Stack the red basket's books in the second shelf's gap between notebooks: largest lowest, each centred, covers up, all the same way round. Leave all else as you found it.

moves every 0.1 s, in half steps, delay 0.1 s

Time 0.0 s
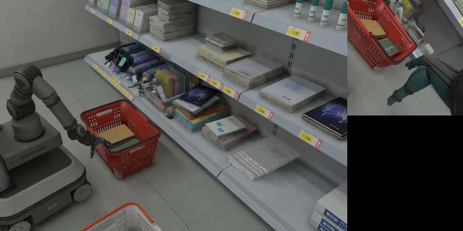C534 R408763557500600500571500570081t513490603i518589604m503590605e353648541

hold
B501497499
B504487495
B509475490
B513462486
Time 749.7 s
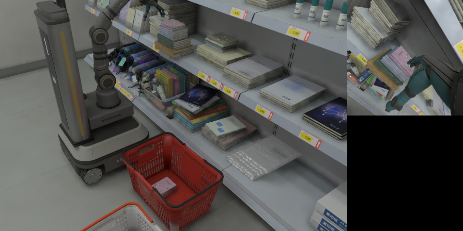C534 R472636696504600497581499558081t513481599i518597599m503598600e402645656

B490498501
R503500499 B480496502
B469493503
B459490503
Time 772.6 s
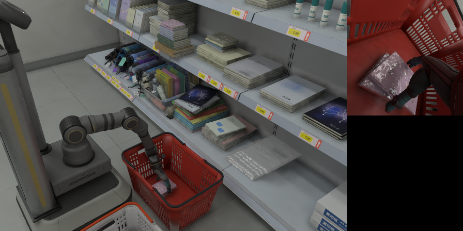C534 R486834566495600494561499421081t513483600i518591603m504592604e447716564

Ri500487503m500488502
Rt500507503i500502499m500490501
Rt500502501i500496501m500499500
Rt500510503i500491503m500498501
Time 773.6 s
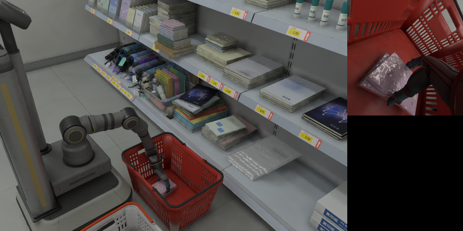C534 R486834566495600495561499421081t513488603i518584605m504585605e447716564

R500496500
R500494500
R500490500
R500484500
R500480500
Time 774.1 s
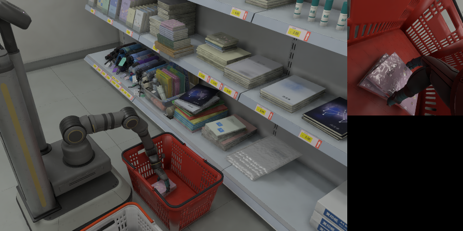C534 R486832566495600494561499421081t513488603i518584605m504585605e447715564

R500482500
hold
R500494500
hold
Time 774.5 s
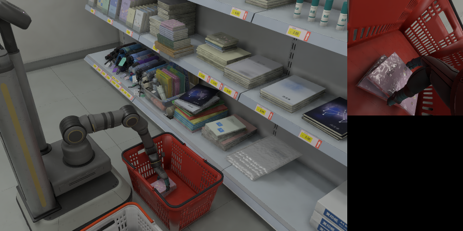C534 R486830566495600494561499421081t513488603i518584605m504585605e447713564

hold
hold
R500476500
R500450500
R501422498e502428489
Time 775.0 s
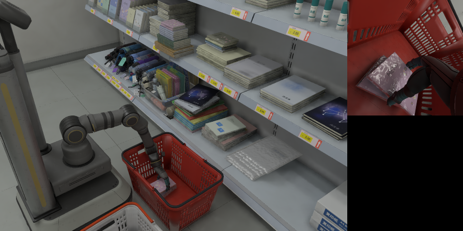C534 R486826566495600494561498421081t513488603i518584605m504585605e447710564

R500404496t499521504i500486502e500412481
R500384488e494392472
R502364482e485378464
R502346475
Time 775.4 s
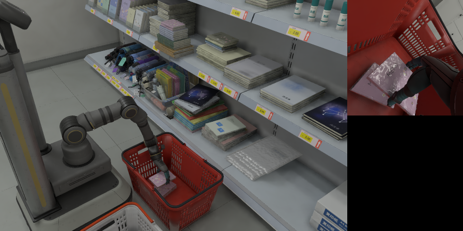C534 R486808565495600495561499421081t512488603i518584605m504585605e446694561

R503334469502498501500
R500326467
R497322467501494503500
R492320471499490502500e412376436
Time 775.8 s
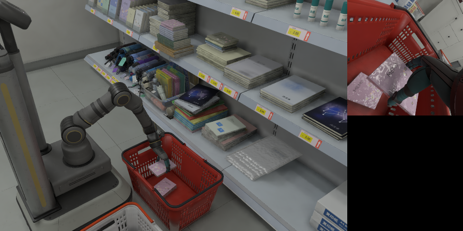C534 R486784561495600496562499422081t512488603i518584605m504585605e438672552

R488318478499484502500
R481318485499476502500t502521504
R473320494499468502500
R465322503499460502500
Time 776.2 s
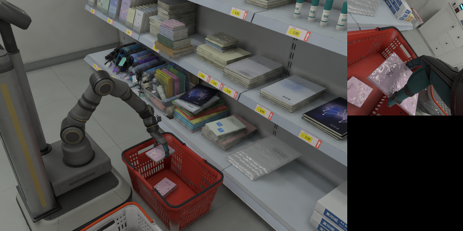C534 R483752558496600495572500431081t513488603i518584605m504585605e420654543

R459322512500452500500
R453324517500446500500
R448326521498442499500
R445326526497440501500
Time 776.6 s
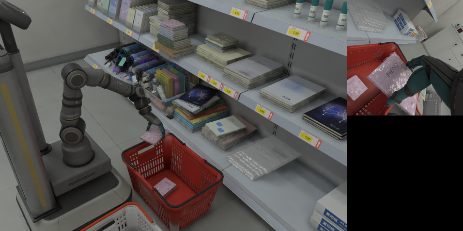C534 R476725560498600494589499454081t513488603i518584605m504585605e394645537

R446326529498438499500
R446326529500438500500
R444324528500438500500
R445324526500438500500
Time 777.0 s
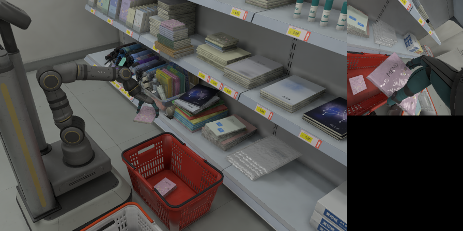C534 R468701563500600493598498481081t513488603i518584605m504585605e373647532

R445324526500438500500
R445324526500436500500
R445324526498436499500
R445324526498436499500
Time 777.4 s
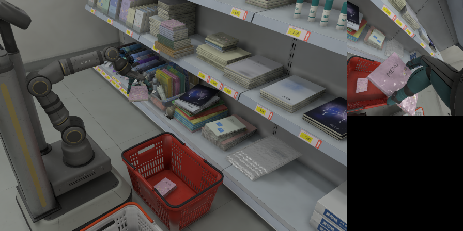C534 R459674568503600493599498514081t513488603i518584605m504585605e368649526

R446326525498438499500
R449336524500442500500
R453348522500446500500
R458364521500452500500
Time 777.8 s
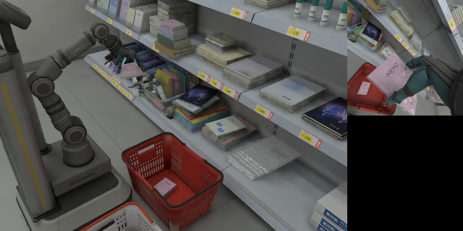C534 R451647571506600494589497545081t513488603i518584605m504585605e374648525

R465384518500458500500
R478420512500470500500
hold
hold
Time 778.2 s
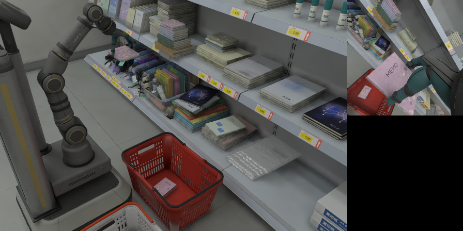C534 R446633573507600495579497561081t513489603i518584605m504585605e382646529

Rt499520504m500493501
hold
hold
hold
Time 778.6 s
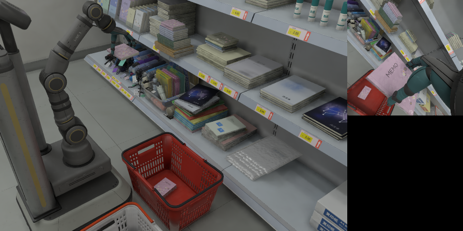C534 R446632574507600495579497561081t512489603i518584605m504585606e382646529

hold
hold
R503502499
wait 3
Rt501520503
B500506500
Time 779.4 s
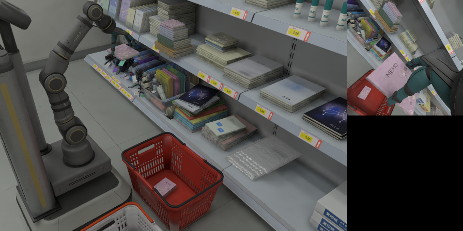C534 R446632573507600495579497561081t512489603i518584605m504585606e382646529

B501516499
B502528498
B503538497
B503548496
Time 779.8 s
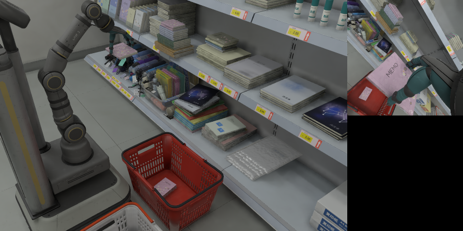C534 R442632580507600495579497561081t513489603i518584605m504585606e376646537

B504556496
B504562496
B505566495
B505568495
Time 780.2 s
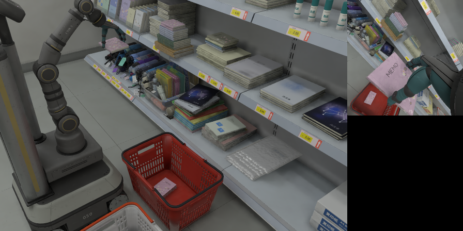C534 R429632599507600495580497560081t513489603i518584605m504585606e362646558

B505567495
B504565495
B504561495
B503555496
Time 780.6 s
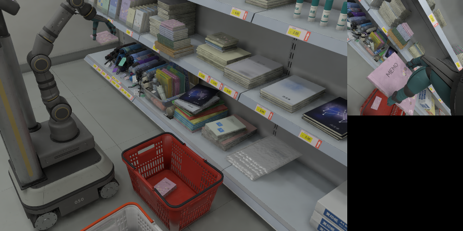C534 R414632622507600495581497559081t513489603i518584605m504585606e347646581

B503547497
B503537498
B502526498
B501515499
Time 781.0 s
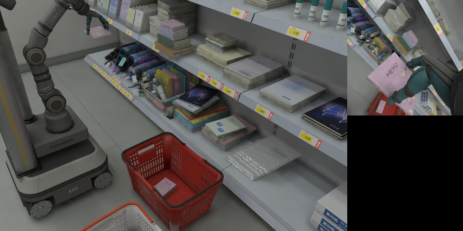C534 R405632637507600495581497558081t513489603i518584605m504585606e338646595

hold
hold
hold
hold
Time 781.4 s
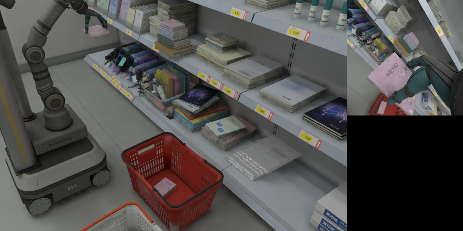C534 R404632638507600495581497558081t513489603i518584605m504585606e338646596

hold
B505500500
B514501500
B525502500
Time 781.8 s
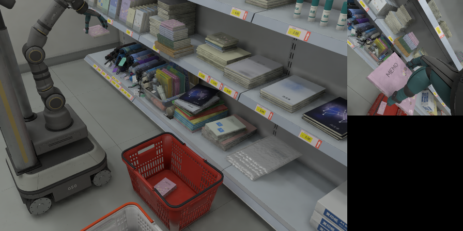C534 R406632641507600495581497558081t513489603i518584605m504585606e340646598

B536503500
B546503500
B554504500
B560504500
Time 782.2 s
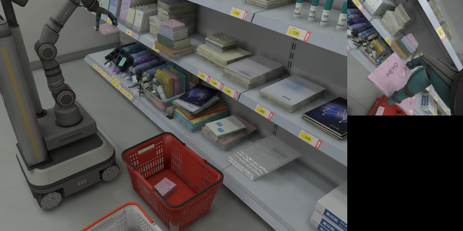C534 R419632652507600495581497558081t513489603i518584605m504585606e354646610

B565504500
B568504500
B569505500
B568505500
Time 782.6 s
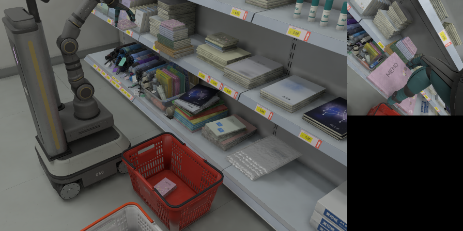C534 R441632670507600495581497558081t513489603i518584605m504585606e375646628

B566505500
B561504500
B555504500
B547503500
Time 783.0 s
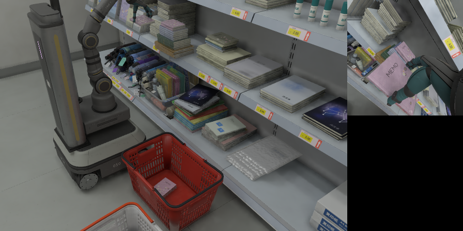C534 R461633687507600495581497558081t513489603i518584605m504585606e395646644

B539503500
B529502500
B518501500
hold
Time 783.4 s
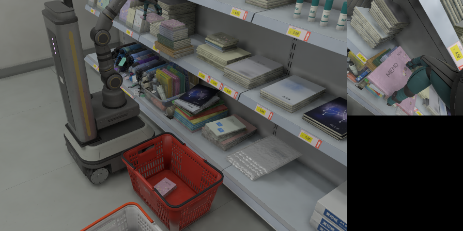C534 R472633695507600495581497558081t513489603i518584605m504585606e405646653

hold
hold
hold
R503500502
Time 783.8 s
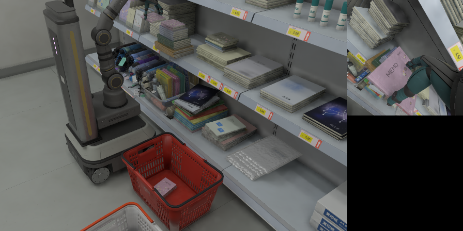C534 R471632695507600495581497558081t513489603i518584605m504585606e405646653

R517504510501500503500
R535512523
R557520538500498507500
R573526550502498508500
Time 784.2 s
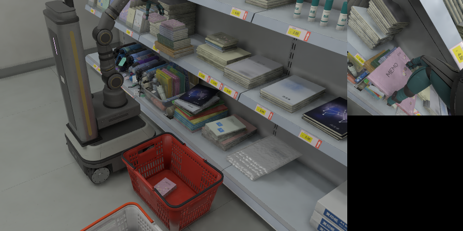C534 R475634698506600495581498558081t513489603i518584605m504585606e409645655

R584530559501498510500
R586532562501498510500
R579530556502498508500
R568526547
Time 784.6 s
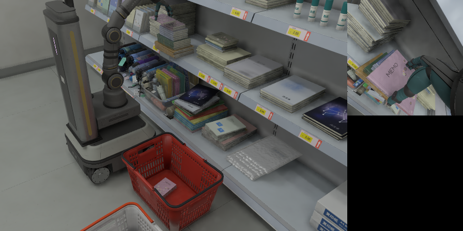C534 R488639707500600496580503559081t513489603i518584605m504585606e421646662

R557522538502500504500
R550520534
R544518528
R537518524
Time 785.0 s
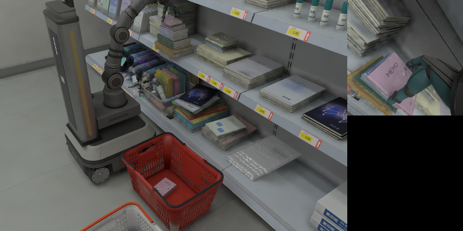C534 R496642713498600497580504559081t513489603i518584605m504585606e429648667

R525518517
R514518508t500515503i499490501m500494500
Rt500505501i500497500m500498500
R502506501t500499500i500501500m500501500
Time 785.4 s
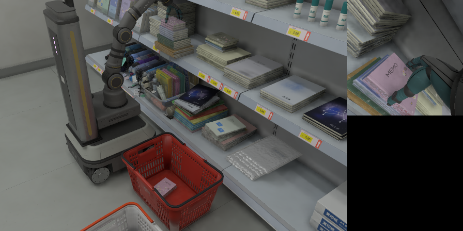C534 R499645715498600497580503559081t513489603i518585604m504585605e430648668

hold
Rt500499500i500501501m500502501
Rt500499499i500502500m500502500
Rt500497498i500505498m500506498
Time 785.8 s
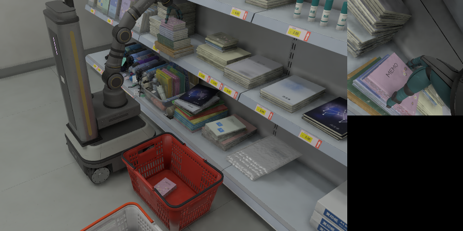C534 R499645715498600497580503559081t513485601i518588604m504588606e430648668

Rt500492495i500511494m500511494
Ri500509495
Rt500498499m500505497
hold
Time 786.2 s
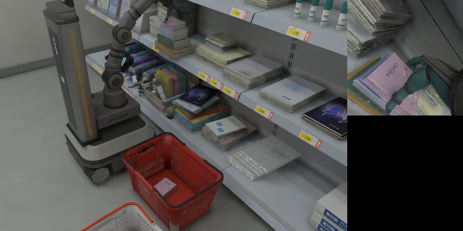C534 R499645715498600497580503559081t513480599i518598599m504598601e430648668

hold
hold
hold
R501498498501500498500
R496488495505500491500
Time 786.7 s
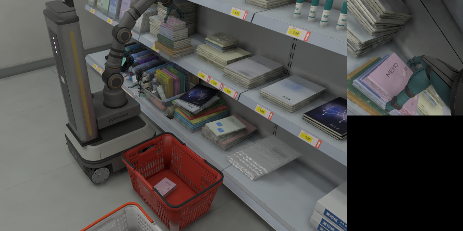C534 R499645715499600497580503559081t513480599i518598599m504598601e430648668

R489476491511500485500
R473470479511500485500
R454468468
R433468452501500498500
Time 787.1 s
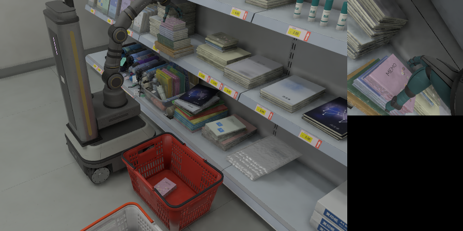C534 R495641712506600502580494559081t513480599i518598599m504598601e423646663

R416466441497500505500
R407466434493500508500
R405466433491500511500
R414468440492500509500
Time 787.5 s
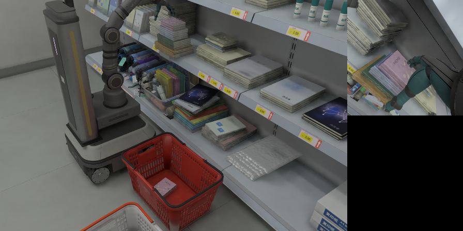C534 R480635702502600499580499559081t513480599i518598599m504598601e414645658

R432474451494500510500
R455484466
R478492482
hold
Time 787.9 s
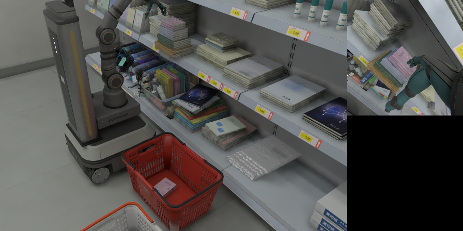C534 R473633696499600497580503559081t513480599i518598599m504598601e410645656

hold
hold
hold
B495500500
B485499501
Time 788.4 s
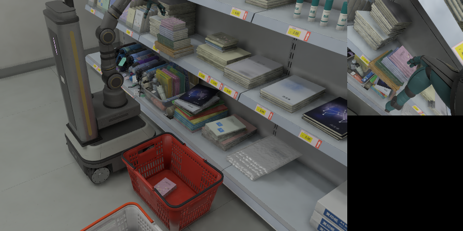C534 R473633696498600497580503559081t513480599i518598599m504598601e410645655

B474497502
B464496503
B456496503
B448495503
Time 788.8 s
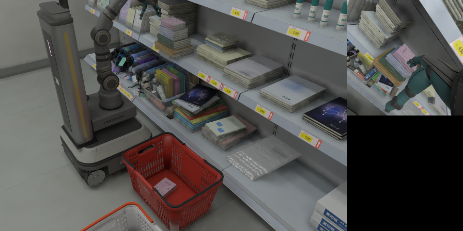C534 R462633687498600497580503560081t513480599i518598599m504598601e400645646

B441494504
B436494504
B432494505
B431493505
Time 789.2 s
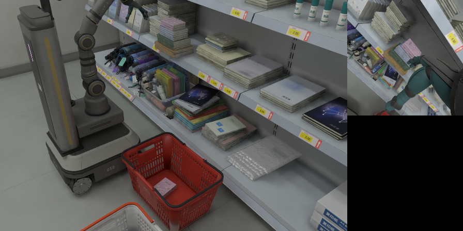C534 R444633673498600497579503561081t513480599i518598599m504598601e380645629

B431493505
B433493504
B436494504
B441494504
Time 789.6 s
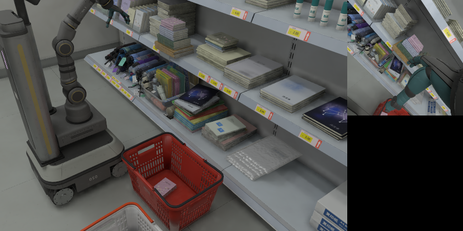C534 R419633652499600497578503562081t513480599i518598599m504598601e359645609

B448495504
B456496503
B465497502
B475497502
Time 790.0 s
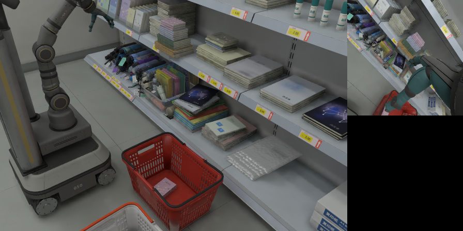C534 R406633640499600497578503563081t513480599i518598599m504598601e345645596

B485498501
hold
hold
hold
